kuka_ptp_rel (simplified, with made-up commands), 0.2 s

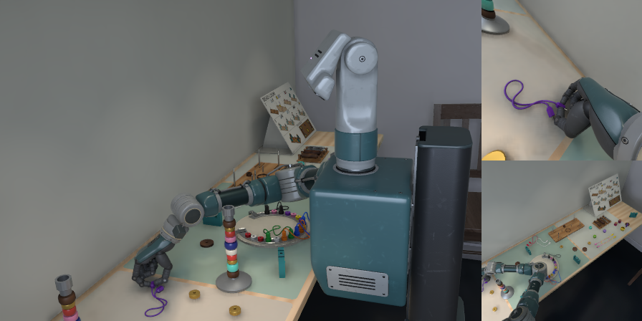R joints 57 46 -68 100 58 -54 29, 576 -82 4, -6 14 -99, 90 44 1, 0, tips 19 36 106, 19 56 108, 7 44 64, -10 41 57, -21 41 52. Torso joints 625. Base. Camera -61 842 699, 35 -88 -32, -93 -35 -6

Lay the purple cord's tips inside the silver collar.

PTP_REL {A1 1.65, A2 0.58, A3 0.94, A4 1.79, A5 1.01, A6 -2.46, A7 0.58}
